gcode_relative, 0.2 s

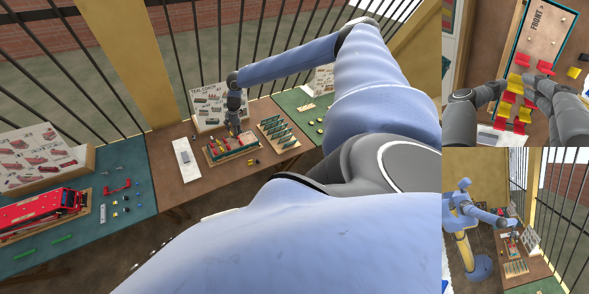R 636 -387 148, -2 0 -100, -98 -18 2, 26, tips 0 -26 176, 15 20 177, -15 25 178. Base. Head -27 57. Camera 119 -40 916, 49 -25 -84, -46 -89 0

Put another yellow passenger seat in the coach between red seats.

G91 G1 X-1.1 Y2.4 Z-16.5 A0.0 B0.0 C0.5 S11.0
